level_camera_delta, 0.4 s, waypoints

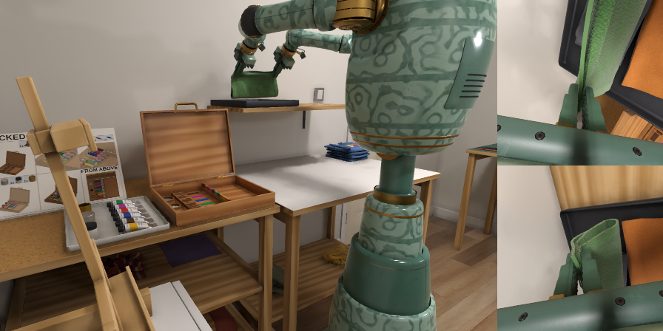R 130 -97 1561, -39 72 58, 40 69 -60, 8. L -52 -92 1436, -39 72 57, 40 69 -60, 8. Base. Camera 397, 0 23 97, 100 0 0

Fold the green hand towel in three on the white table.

R503516496499500500498 L502516495499500500499 B500500500
